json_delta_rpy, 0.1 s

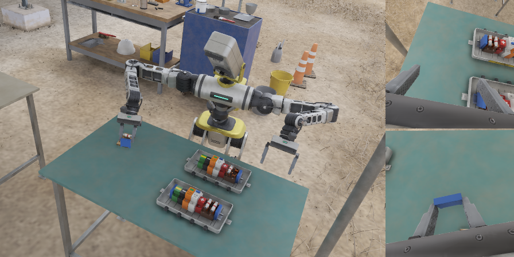R 447 -354 89, 62 15 -77, 24 -97 0, 47. L 431 338 186, 64 -9 -77, -14 -99 0, 110. Base. Camera 1557 237 1067, -79 -20 -58, -32 94 12

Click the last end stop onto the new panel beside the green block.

{"right": {"position": {"x": -6.0, "y": 21.9, "z": 0.2}, "rotation": {"roll": 0.4, "pitch": 0.1, "yaw": 3.9}, "grip": 0.33}}
